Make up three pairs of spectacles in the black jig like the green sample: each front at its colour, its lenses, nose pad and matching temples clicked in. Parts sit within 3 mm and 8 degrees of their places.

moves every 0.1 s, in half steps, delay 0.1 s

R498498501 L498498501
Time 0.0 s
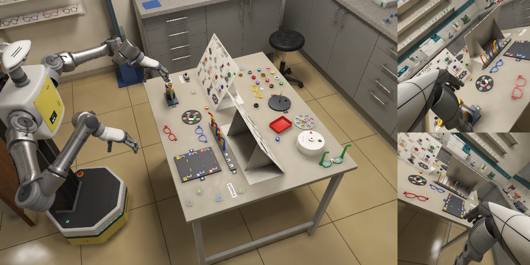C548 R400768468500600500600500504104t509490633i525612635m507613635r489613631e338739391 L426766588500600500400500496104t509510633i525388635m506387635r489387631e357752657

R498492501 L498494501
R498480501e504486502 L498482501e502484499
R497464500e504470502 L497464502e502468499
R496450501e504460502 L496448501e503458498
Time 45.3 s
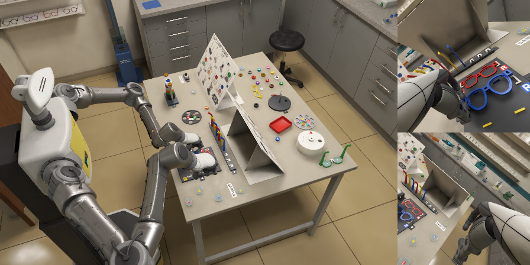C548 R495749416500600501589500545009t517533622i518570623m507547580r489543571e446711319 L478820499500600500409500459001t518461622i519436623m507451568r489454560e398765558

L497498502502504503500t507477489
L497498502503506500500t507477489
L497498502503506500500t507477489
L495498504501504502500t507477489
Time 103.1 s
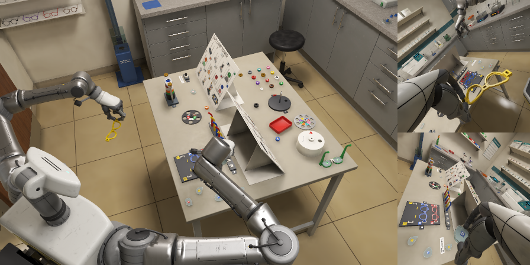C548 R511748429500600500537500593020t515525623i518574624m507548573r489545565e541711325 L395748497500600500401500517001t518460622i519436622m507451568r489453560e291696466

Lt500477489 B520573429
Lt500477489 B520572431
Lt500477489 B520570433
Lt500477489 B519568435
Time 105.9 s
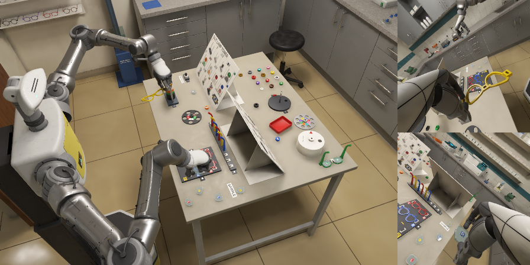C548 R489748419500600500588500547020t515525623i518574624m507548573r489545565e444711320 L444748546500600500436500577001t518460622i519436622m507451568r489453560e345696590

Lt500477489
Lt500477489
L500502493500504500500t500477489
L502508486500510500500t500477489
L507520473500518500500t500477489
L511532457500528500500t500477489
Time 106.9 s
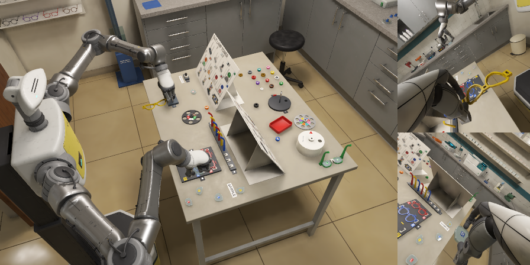C548 R489749419500600500588500547020t515525623i518574624m507548573r489545565e444711320 L448758533500600500461500592001t518460622i519436622m507451568r489453560e358703589

L515542442500538500500t500477489e574530476
L516542444500538500500t500477489e572534473
L518540443499538498500t500477489e572538470
L518542443499538498500t500477489e570536467
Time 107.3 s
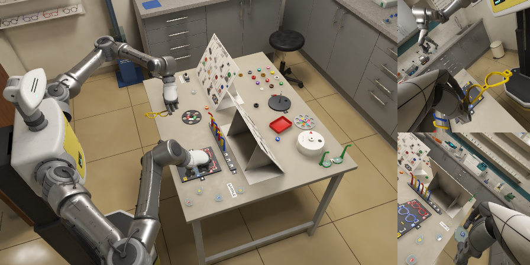C548 R489748419500600500588500547020t515525623i518574624m507548573r489545565e444711320 L452767522500600499488500599001t518460622i519436622m507451568r489453560e372710585

L516540444502538499500t500477489e569532462
L516540444502538499500t500477489
L515542442500536500500t500477489
L515542442500536500500t500477489
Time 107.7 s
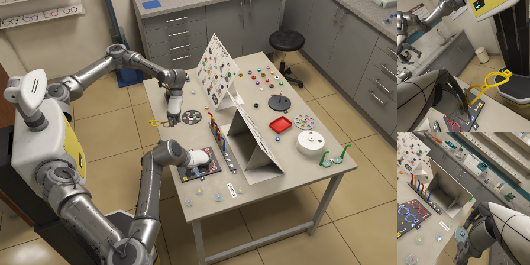C548 R489749419500600500588500547020t515525623i518574624m507548573r489545565e444711320 L456775511500600500513500599001t518460622i519436622m507451568r489453560e386718577

L516542444502538499500t500477489
L516542444502538499500t500477489
L516542444500538500500t500477489
L516540444500538500500t500477489e560526429
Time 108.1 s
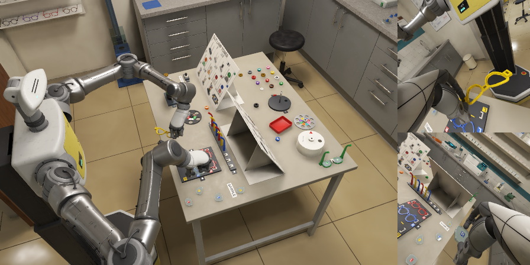C548 R489749419500600500588500547020t515525623i518574624m507548573r489545565e444711320 L460786498500600500542500591001t518460622i519436622m507451568r489453560e399725566

L516540444500538497500t500477489e558524426
L516540444500538497500t500477489e555520423
L515542442500538500500t500477489
L516540444502538499500t500477489
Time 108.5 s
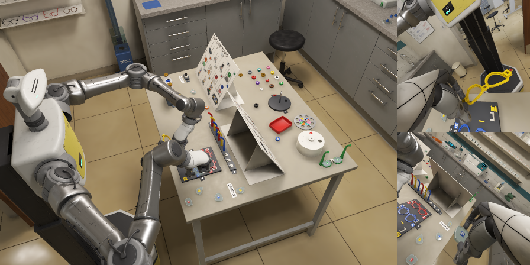C548 R489749419500600500588500547020t515525623i518574624m507548573r489545565e444711320 L464795486500600499566501575001t518460622i519436622m507451568r489453560e411730551

L516542444502538499500t500477489
L515542445500536497500t500477489
L513542443500538497500t500477489
L515542445500538497500t500477489
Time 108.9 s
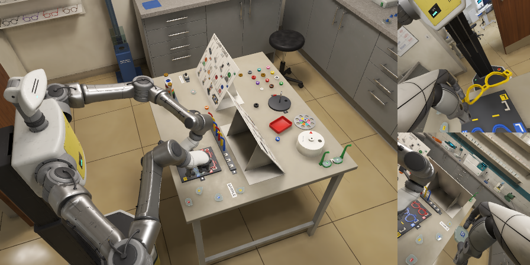C548 R489749419500600500588500547020t515525623i518574624m507548573r489545565e444711320 L468804474499600499584501555001t518460622i519436622m507451568r489453560e420735533

L514546451502532499500t500477489
L510552463502524499500t500477489
L505550479500516497500t500477489
L500538493t500477489e503514456
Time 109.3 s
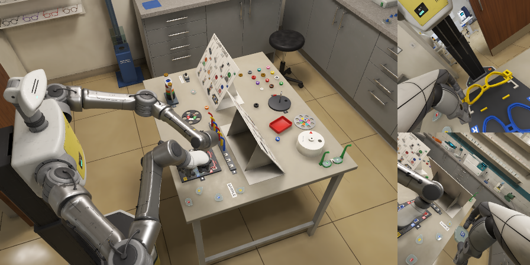C548 R489749418500600500588500547020t515525623i518574624m507548573r489545565e444711321 L471815464499600500594501535001t518460622i519436622m507451568r489453560e425740513

L497522502t500477489
Lt500477489
Lt500477489
Lt500477489
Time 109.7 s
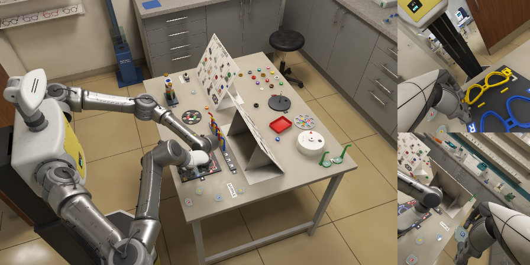C548 R489749419500600500588500547020t515525623i518574624m507548573r489545565e444711321 L472819464500600500594500534001t518460622i519436622m507451568r489453560e425743509

Lt500477489
Lt500477489
Lt500477489
Lt500477489
Lt500477489
Lt500477489
Lt500477489
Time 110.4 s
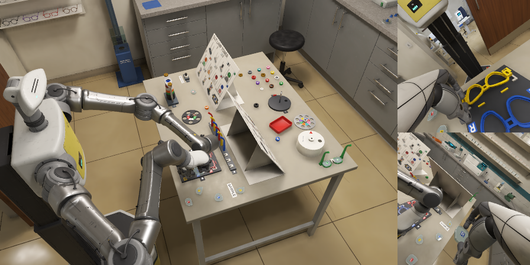C548 R489749419500600500588500547020t515525623i518574624m507548573r489545565e444711321 L472819464500600500594500534001t518460622i519436622m507451568r489453560e425742509

L496498501t500477489
Lt500477489
Lt500477489
Lt499477489i504522488
Lt499477489
Lt499477489
L496502501497500500500t500477489
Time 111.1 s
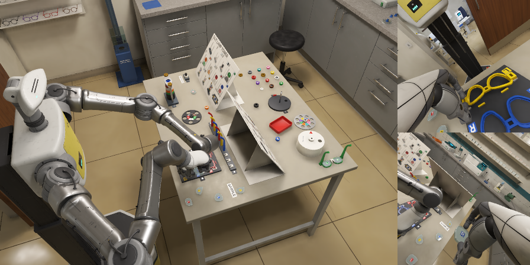C548 R489749419500600500588500547020t515525623i518574624m507548573r489545565e444711321 L472819464500600500594500534001t518460622i520436623m507451568r489453560e425743509

L496506501t500477489
L497508502497500500500t500477489
L498508501t500477489
L497506502499502498500t500477489
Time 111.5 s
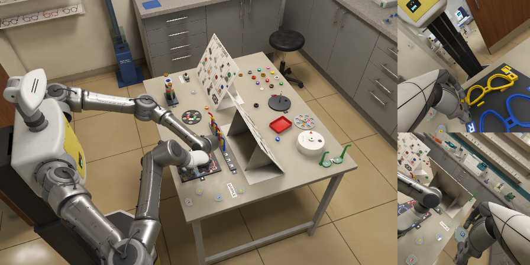C548 R489749419500600500588500547020t515525623i518574624m507548573r489545565e444711321 L472821464500600498594501534000t518460622i521437623m507451568r489453560e424743509

L496504501t500477489
L497500502500504500500t500477489
L497498502500504500500t500477489
L495498504t500477489
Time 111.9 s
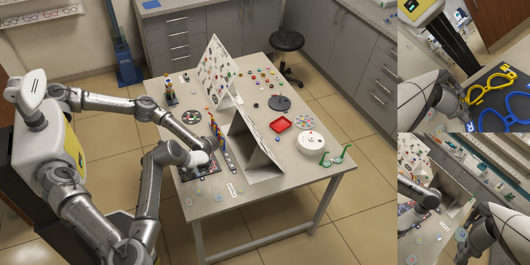C548 R489749419500600500588500547020t515525623i518574624m507548573r489545565e444711321 L472822464500600498595501532000t518460622i521436623m507451568r489453560e424744508

L494498505500498500500t500477489
Lt500477489
L497498502t500477489
Lt500477489
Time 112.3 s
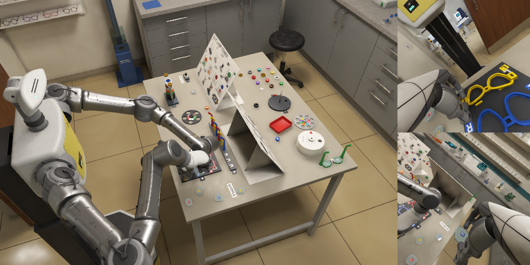C548 R489749419500600500588500547020t515525623i518574624m507548573r489545565e444711321 L472822465500600498595501532000t518460622i521436623m507451568r489453560e424744508

Lt501477489
Lt501477489
Lt501477489
Lt501477489
Lt501477489
Lt501477489
L496496501t501477489
L496494501499498498500t501477489
Lt501477489
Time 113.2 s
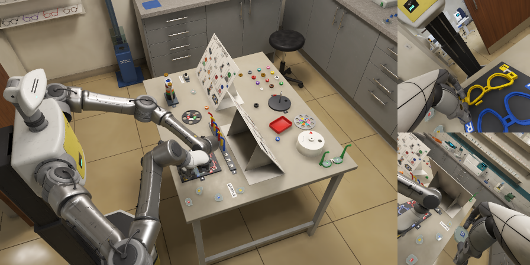C548 R489749419500600500588500547020t515525623i518574624m507548573r489545565e444711321 L472822464500600498595501532000t518460622i521436623m507451568r489453560e424744508

L495498504498496501500t501477489
L497498502498496501500t501477489
L497498502498496501500t501477489
Lt502477489
